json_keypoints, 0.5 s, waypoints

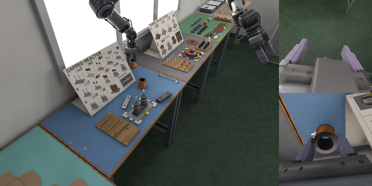R -182 -218 96, 0 0 -100, 12 -99 0, 59. L 563 0 334, 71 1 -71, 0 -100 0, 94. Base. Camera 647 -1016 799, -52 54 -66, 73 68 -1
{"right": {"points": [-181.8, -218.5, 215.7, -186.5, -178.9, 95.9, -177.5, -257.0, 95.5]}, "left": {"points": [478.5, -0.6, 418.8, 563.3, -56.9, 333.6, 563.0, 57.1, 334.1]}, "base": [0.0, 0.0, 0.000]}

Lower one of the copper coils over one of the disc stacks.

{"right": {"points": [-168.6, -228.0, 325.9, -169.9, -192.5, 205.9, -166.8, -263.5, 205.9]}, "left": {"points": [478.3, -0.9, 419.0, 563.1, -57.3, 333.7, 562.8, 56.7, 334.2]}}
